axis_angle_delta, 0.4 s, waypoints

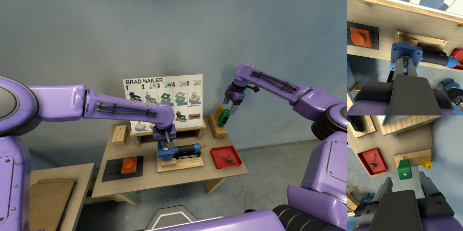R 581 -394 1018, 1 0 -100, 100 -8 0, 75. L 419 -11 964, -2 0 -100, 0 -100 0, 13. Base. Camera 129 -10 1470, 69 -9 -72, -14 -99 0

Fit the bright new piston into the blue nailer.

right position: 0.1 -0.1 -0.1; rotation: 0.50 0.87 -0.01 0.1
left position: 0.0 0.0 -0.9; rotation: 0.28 0.96 -0.03 0.2; gripper: 0.0
